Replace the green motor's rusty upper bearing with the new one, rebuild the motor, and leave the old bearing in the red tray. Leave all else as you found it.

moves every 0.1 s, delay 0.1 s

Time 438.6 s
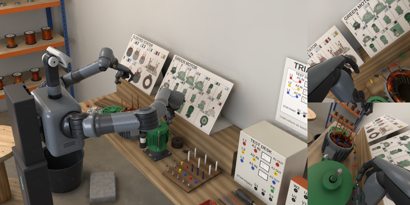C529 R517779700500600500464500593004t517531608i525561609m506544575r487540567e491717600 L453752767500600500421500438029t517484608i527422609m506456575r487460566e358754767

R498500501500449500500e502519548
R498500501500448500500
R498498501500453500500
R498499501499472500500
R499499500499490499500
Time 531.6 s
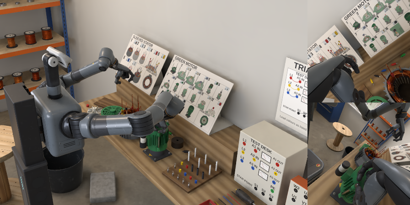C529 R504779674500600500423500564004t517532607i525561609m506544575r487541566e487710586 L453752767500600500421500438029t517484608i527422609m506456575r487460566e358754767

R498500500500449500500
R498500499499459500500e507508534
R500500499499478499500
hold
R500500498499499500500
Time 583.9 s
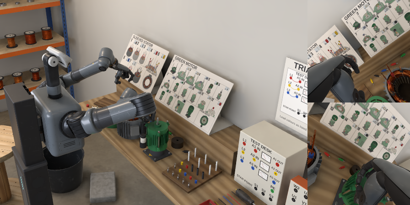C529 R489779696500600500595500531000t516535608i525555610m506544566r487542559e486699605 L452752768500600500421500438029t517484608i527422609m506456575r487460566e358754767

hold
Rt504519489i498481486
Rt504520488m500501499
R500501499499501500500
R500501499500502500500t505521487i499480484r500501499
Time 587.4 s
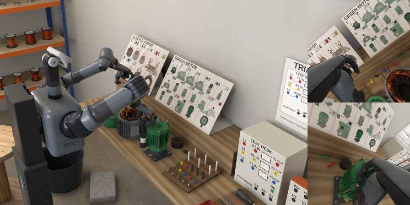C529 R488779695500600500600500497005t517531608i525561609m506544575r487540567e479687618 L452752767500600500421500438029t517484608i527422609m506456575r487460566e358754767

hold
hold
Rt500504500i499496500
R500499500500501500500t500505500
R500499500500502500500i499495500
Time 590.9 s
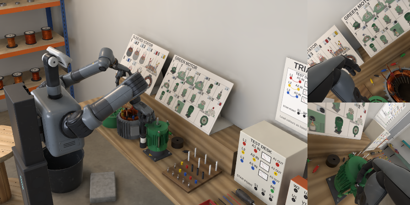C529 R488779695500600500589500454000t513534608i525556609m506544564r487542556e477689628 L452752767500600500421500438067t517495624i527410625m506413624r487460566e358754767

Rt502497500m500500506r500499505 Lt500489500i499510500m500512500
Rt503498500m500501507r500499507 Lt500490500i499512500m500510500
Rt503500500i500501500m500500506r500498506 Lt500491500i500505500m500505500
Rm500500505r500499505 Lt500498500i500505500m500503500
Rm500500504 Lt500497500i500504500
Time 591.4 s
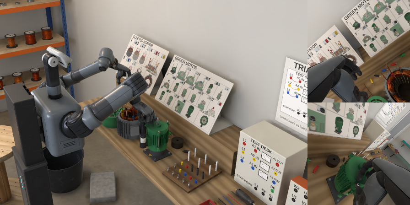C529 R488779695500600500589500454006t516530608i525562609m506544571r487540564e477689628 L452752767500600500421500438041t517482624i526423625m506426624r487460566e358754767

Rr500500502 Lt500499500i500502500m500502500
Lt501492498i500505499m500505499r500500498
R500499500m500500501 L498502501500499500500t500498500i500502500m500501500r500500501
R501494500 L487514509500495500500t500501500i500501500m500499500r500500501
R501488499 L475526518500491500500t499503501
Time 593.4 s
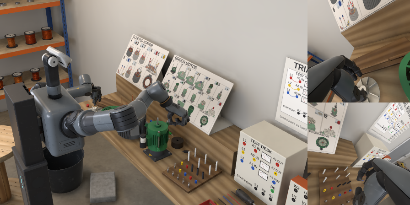C529 R529752644500600500599500486006t517531608i525562609m506544575r487540566e469693565 L401806805501600500476500403037t516480624i526427625m506427624r487459567e315772741

R533499458500492500500
R534500458500493500500 L500500500
R534500458500493500500
R533499459500492499500
R531499461500493499500
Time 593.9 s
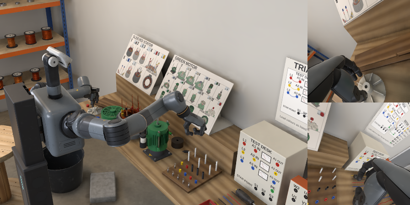C529 R549751619500600500600500502006t517531608i525562609m506544575r487540566e461703552 L398809807500600500480500402037t516480624i526427625m506427624r487459567e314773739

R520500475500496499500
hold
R500500500
R499499501499500500500
hold
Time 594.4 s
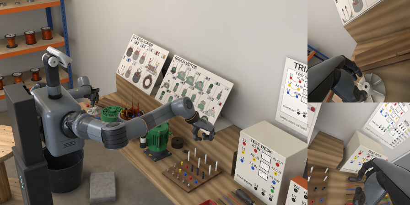C529 R554751613500600500600500506006t517531608i525562609m506544575r487540566e460704551 L398809807500600500480500402037t516480624i526427625m506427624r487459567e314773739

R500500500
hold
hold
R499500501 L501500500
hold
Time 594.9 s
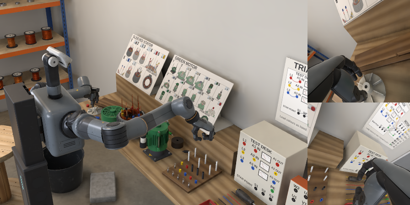C529 R554751613500600500600500506006t517531608i525562609m506544575r487540566e460704551 L399809807500600500480500402037t516480624i526427625m506427624r487459567e314773739

L501500500
R500501500
hold
hold
L500508502
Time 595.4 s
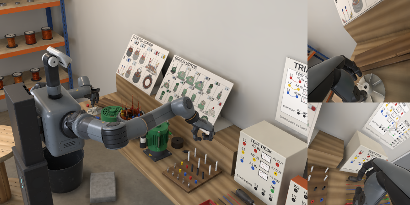C529 R554752613500600500600500506006t517531608i525562609m506544575r487540566e460704551 L399809807500600500480500402037t516480624i526427625m506427624r487459567e314773740

L500515504
L500516503
L500512501
L500510500
L500509500
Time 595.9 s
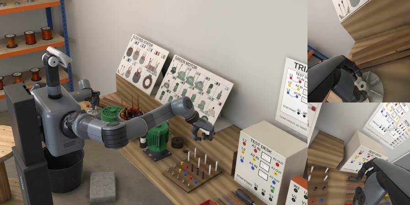C529 R554752613500600500600500506006t517531608i525562609m506544575r487540566e460704551 L399816808500600500480500402037t516480624i526427625m506427624r487459567e315775739

hold
L500502499
hold
Lt501500500
Lt501496500i500503500m500502500
Lt501494500i500505500m500505500
hold
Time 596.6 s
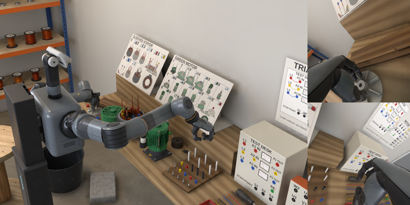C529 R553752613500600500600500506006t517531608i525562609m506544575r487540566e460704551 L399817808500600500480500402033t516478624i526429625m506429624r487459567e315775738

Lt500494500i500505500m500505500
Lt500494500i500505500m500505500
Li500505500
Lt500494499i500505500m500505500
Lt500493499i500500499m500505500
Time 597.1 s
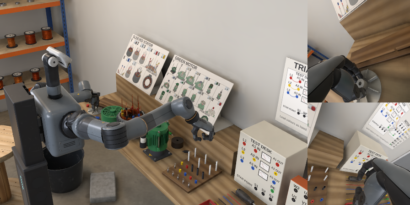C529 R554752613500600500600500506006t517531608i525562609m506544575r487540566e460704551 L399817808500600500480500402020t516473624i525436625m506437625r487459567e315775738

Lt500498499m500505500
Lt501494498i500504499m500501499r500500499
Lt502486497i499508499m500504498r500500497
Lt502479494i499511498m500507496
L499501500t502478493m500508496r500500497
L499496501i499511496m500509496r500500497e497496502
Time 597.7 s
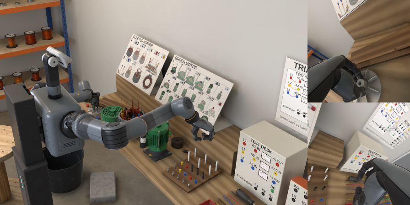C529 R554752613500600500600500506006t517531608i525562609m506544575r487540566e460704551 L399817808500600500480500402017t516471623i525436625m506438624r487459564e315775738

L500488500500501500500t503480494i499511497r500500497
L505477496500504500500r500500497
L510469490500509500500r500500497
L517464483500516499500
L522462478500521500500r500499497
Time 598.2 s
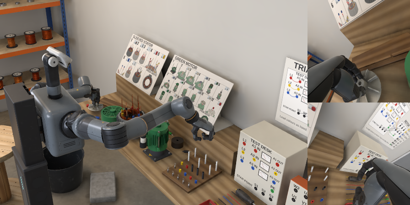C529 R554751613500600500600500506006t517531608i525562609m506544575r487540566e460704551 L403804804500600500467500406017t516470623i525436625m506438624r487459559e314771741

L524461476500524500500
L525461476500524500500e502483514
L526460476500524500500i499512496r500499499e505482516
L525461476499524500500
R500500500 L525460476499524499500
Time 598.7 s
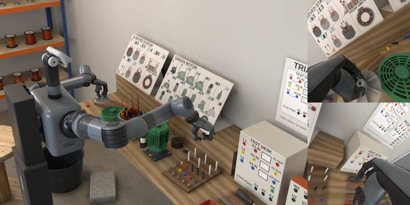C529 R554751613500600500600500506006t517531608i525562609m506544575r487540566e460703551 L416784791499600500429500429017t516471623i525437625m506438624r487458557e316762749

L525460475499524499500
L525460475500524500500
L526460476500524500500
L525461477499524499500
L525461476499524499500
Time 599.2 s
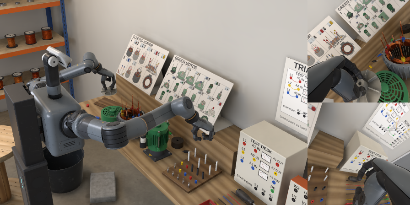C529 R554751613500600500600500506006t517531608i525562609m506544575r487540566e460704551 L430763778500600500405500467017t516471623i525437625m506438624r486458557e326753759

L527463474499525500500
L529467473499523500500
L532473469500517499500
L535481466500510499500
L537490465
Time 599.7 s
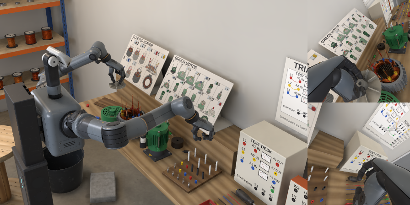C529 R554751613500600500600500506006t517531608i525562609m506544575r487540566e461704551 L446747762499600501400499503017t516471623i525437625m506438624r486458557e344743768

L538495464
L539499463
L538501463
L539501462
L539501462
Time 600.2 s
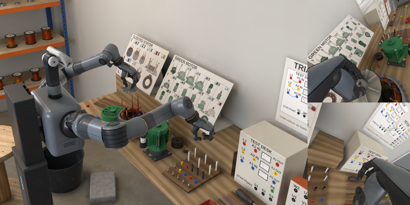C529 R554751613500600500600500506006t517531608i525562609m506544575r487540566e461704551 L464746744499600500400499503017t516471623i525437625m506438624r486458557e362741770

L538504463
L537506463
L537509463
L537511464
L537513464
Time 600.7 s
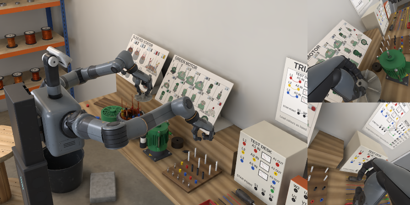C529 R554751613500600500600500506006t517531608i525562609m506544575r487540566e460704551 L486749722499600500400499503017t516471623i525437625m506438624r486458557e391742763

L536514465
L537514464t502481494i499512496m500508497
L534513467
L522509478
hold
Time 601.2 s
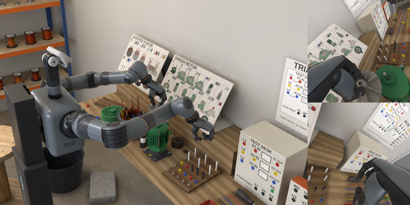C529 R554752613500600500600500506006t517531608i525562609m506544575r487540566e460703551 L503755706499600500400499503017t516471623i525437625m506438624r486458557e406742753

hold
hold
hold
L500501484
L500501469
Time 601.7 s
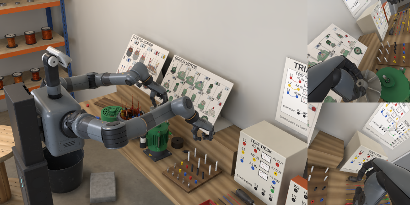C529 R554751613500600500600500506006t517531608i525562609m506544575r487540566e461704551 L503756703500600500400500503017t516471623i525437625m506438624r486458557e409743751

L500501462
L499501466
L499501479
L499500493
hold
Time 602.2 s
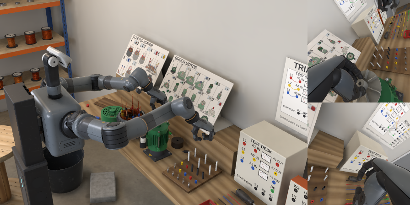C529 R554752613500600500600500506006t517531608i525562609m506544575r487540566e460703551 L503756690500600500400500503017t516471623i525437625m506438624r486458557e414743746

hold
L500500500
hold
hold
hold
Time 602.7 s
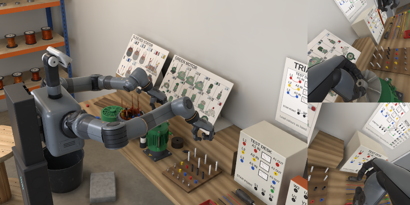C529 R554752613500600500600500506006t517531608i525562609m506544575r487540566e461704551 L503756690500600500400500503017t516471623i525437625m506438624r486458557e414743746

hold
L497502499
L496505499
L497506500
L498505500i499513495
L499505500
L500504500
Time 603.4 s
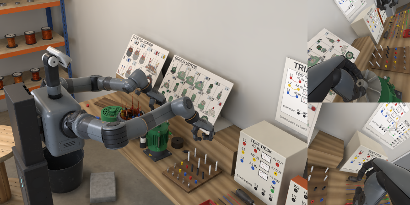C529 R554751613500600500600500506006t517531608i525562609m506544575r487540566e460704551 L502759690500600500400500503017t516471623i525437625m506438624r486458557e413744746

L500504500
L500504500
L500503500
hold
hold
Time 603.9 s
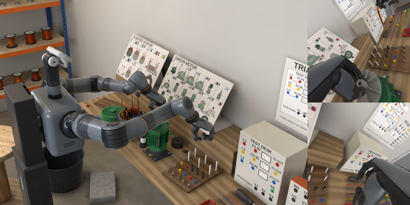C529 R554751613500600500600500506006t517531608i525562609m506544575r487540566e460704551 L502761690500600500400500503017t516471623i525437624m506438624r486458557e413745746

hold
L499505500e499499502
L499510500
L500512500
L500511500
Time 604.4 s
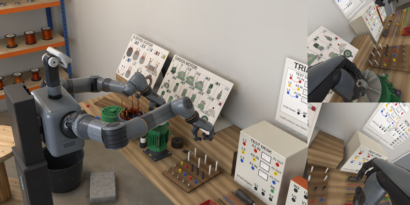C529 R554751613500600500600500506006t517531608i525562609m506544575r487540566e460704551 L502764690500600500400500503017t516471623i525437624m506438624r486458557e412746747

L500510500
L500507500
L500506500
L500505500
L500503500
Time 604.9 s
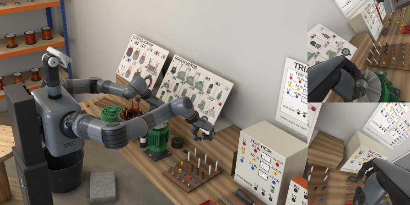C529 R554751613500600500600500506006t517531608i525562609m506544575r487540566e460704551 L502768690501600500400501503017t516471623i525437624m506438624r486458557e411748747

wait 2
L500501500t502486496i499510497m500505498
L500500500t501495499i500503499m500502499
Lt500501500i500499500m500499500
Lt500501500i500499500
Lt500501500i500498500m500498500
L500499500t500502500i500498500m500497500
L500494500t500505500i501494500m500493500r500501502
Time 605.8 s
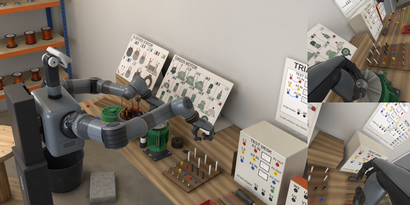C529 R554751613500600500600500506006t517531608i525562609m506544575r487540566e460704551 L502768690500600500400500503022t516474624i525435624m506436624r486458557e411748747

L500489500t501508500i501492500m500491500r500501505
L500486500t501505500r500502506
L499486500r500501506
L499484500r500501505
L497483503
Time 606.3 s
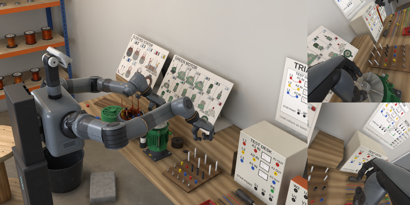C529 R554751613500600500600500506006t517531608i525562609m506544575r487540566e460704551 L502762690500600500400500503037t517480624i526427624m506427624r487460564e413745747

L486485517r500500502
L473490531
L466494539
L464495541
L465495541e458499526
